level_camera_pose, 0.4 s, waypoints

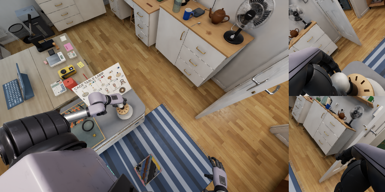R 427 851 -155, 6 97 23, 39 -23 89, 96, tips 15 -12 123, 26 106 124, 5 106 125, -16 106 122, -40 102 103. L -181 784 258, -1 100 1, -91 0 -40, 37, tips 14 -20 124, 23 -73 125, 5 -72 125, -12 -42 56, -27 -39 52. Base. Head 44 67. Camera 1008, 0 92 39, 100 0 0
R607713211506597523539477589096t500500500i500500500m500500500r500500500l500500500 L455696314499600501409500460037t500500500i500500500m500500500r500500500l500500500 B500500500 E500500

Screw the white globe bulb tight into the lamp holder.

L455696314499600500410500543022t502484497i499508499m500506499l500499499
